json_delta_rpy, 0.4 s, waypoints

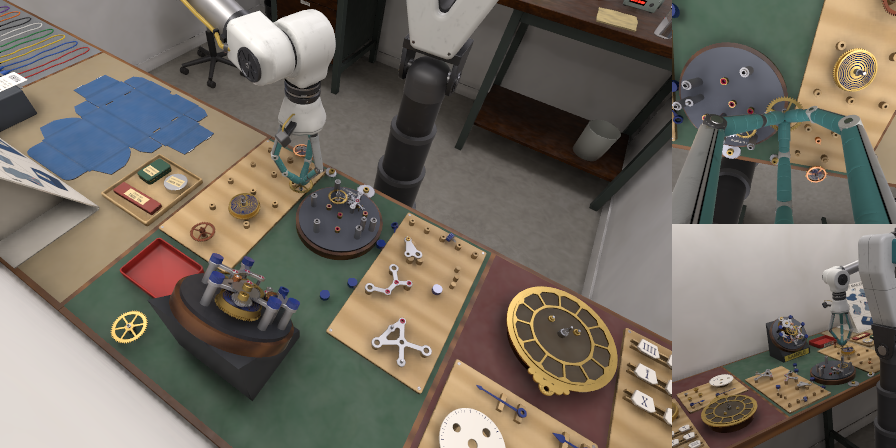R 362 -125 978, 0 0 -100, -34 -94 1, 0, tips 0 -5 198, 6 3 198, -5 4 199. Camera 827 175 1547, -56 -25 -79, -50 86 8

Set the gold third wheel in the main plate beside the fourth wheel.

{"arm": {"position": {"x": -30.8, "y": 54.9, "z": -39.2}, "rotation": {"roll": 0.6, "pitch": 0.0, "yaw": 2.7}, "thumb": {"thumb_x": 0.0, "thumb_y": 4.9, "thumb_z": -1.8}, "index": {"index_x": -8.8, "index_y": -3.9, "index_z": -3.8}, "middle": {"middle_x": 8.8, "middle_y": -4.3, "middle_z": -3.9}}}
